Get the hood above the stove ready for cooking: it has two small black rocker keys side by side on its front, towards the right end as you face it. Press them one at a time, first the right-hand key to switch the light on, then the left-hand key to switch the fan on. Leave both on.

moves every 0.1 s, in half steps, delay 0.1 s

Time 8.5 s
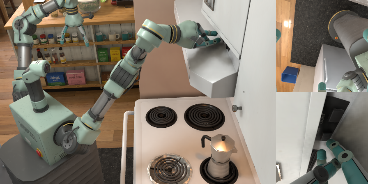C539 R560634489591524535467592521029t500534630i512512655m485508655e479676498 L411699614500600500572500431142t500582647i571459647m429459647e349672602

R472494497
hold
hold
hold
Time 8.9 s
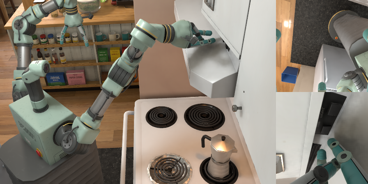C539 R557633489591524535468592521030t500534630i513513656m485508655e478676499 L410699614500600500572500431142t500582647i571459647m429459647e348672602

hold
hold
hold
R470496478
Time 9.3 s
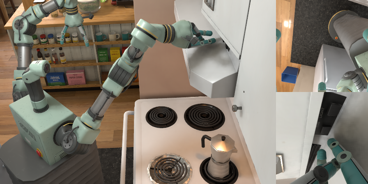C539 R558634489591524535467592521030t500534630i513512656m485508655e478676499 L410699614500600500572500431142t500582647i571459647m429459647e348672602

R446494459499500498500
R414492432
R391490416
R377488405
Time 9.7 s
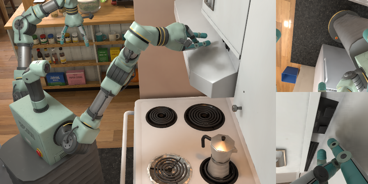C539 R548633481591524535468593520030t500534630i513513656m485508655e474673499 L410699614500600500572500431142t500582647i571459647m429459647e348672602

R374488404
R386490411
R405492427
R435496451
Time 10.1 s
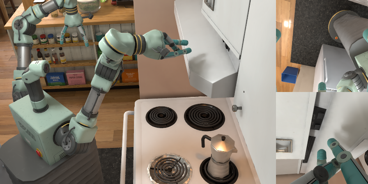C539 R531631468591523535469593520030t500534630i513513656m485508655e463665496 L410699614500600500572500431142t500582647i571459647m429459647e348672602

hold
hold
hold
hold
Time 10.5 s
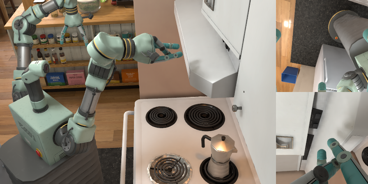C539 R527632465591524535468593520030t500534630i513513656m485508655e460664494 L410699614500600500572500431142t500582647i571459647m429459647e349672602

hold
hold
hold
R497496497
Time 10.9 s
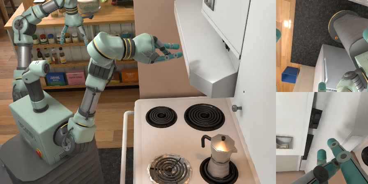C539 R527632465591524535468593520030t500534630i513513656m485508655e460663494 L410699614500600500572500431142t500582647i571459647m429459647e349672602

R497496497
hold
hold
hold
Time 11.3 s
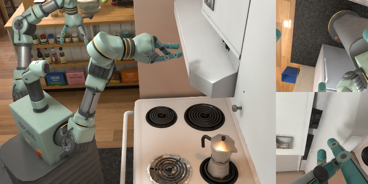C539 R527631465591524535468593520030t500534630i513513656m485508655e460663494 L410699614500600500572500431142t500582647i571459647m429459647e349672602

hold
R497498497
hold
hold
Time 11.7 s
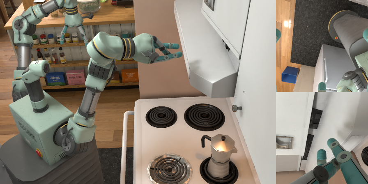C539 R527631464591524535468593520030t500534630i513513656m485508655e460663494 L410699614500600500572500431142t500582647i571459647m429459647e349672602

hold
hold
hold
hold
